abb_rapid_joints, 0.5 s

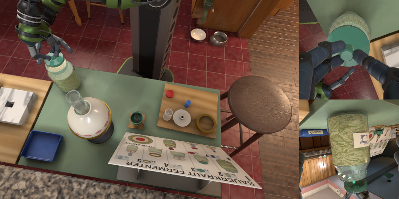R joints 58 -7 58 87 -69 131, 376 -280 843, 48 81 -34, -86 51 0, 126, tips 0 -75 146, 12 74 147, -12 74 147. L joints -52 15 86 -27 -72 -135, 442 -165 988, -1 1 -100, 99 -15 -1, 10, tips 0 13 145, 12 -13 146, -12 -14 146. Torso joints 799. Base. Camera 661 332 1534, -39 -14 -91, -46 89 6
T_ROB_R: MoveAbsJ [58.0,-6.5,57.9,86.5,-69.4,130.8], vmax, fine, tool0;
T_ROB_R: g_MoveTo 126.1;
T_ROB_R: Set_thumb [0.0,-74.9,145.6];
T_ROB_R: Set_index [11.5,73.7,146.7];
T_ROB_R: Set_middle [-11.5,73.7,146.7];
T_ROB_L: MoveAbsJ [-52.0,14.6,86.0,-27.5,-71.9,-134.8], vmax, fine, tool0;
T_ROB_L: g_MoveTo 9.8;
T_ROB_L: Set_thumb [0.0,13.2,144.6];
T_ROB_L: Set_index [11.5,-13.3,146.3];
T_ROB_L: Set_middle [-11.5,-14.0,146.4];
Set_torso [798.8];
Set_base [0.0,0.0,0.0];

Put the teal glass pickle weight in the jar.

T_ROB_R: MoveAbsJ [58.0,-6.5,57.8,86.6,-69.4,130.8], vmax, fine, tool0;
T_ROB_R: Set_thumb [0.0,-74.8,145.6];
T_ROB_R: Set_index [11.5,73.6,146.8];
T_ROB_R: Set_middle [-11.5,73.6,146.8];
T_ROB_L: MoveAbsJ [-52.1,15.1,85.0,-27.5,-71.1,-134.3], vmax, fine, tool0;
T_ROB_L: g_MoveTo 0.0;
T_ROB_L: Set_thumb [0.0,2.5,140.4];
T_ROB_L: Set_index [11.5,-4.2,142.8];
T_ROB_L: Set_middle [-11.5,-4.0,142.8];
Set_base [0.1,-0.1,0.0];
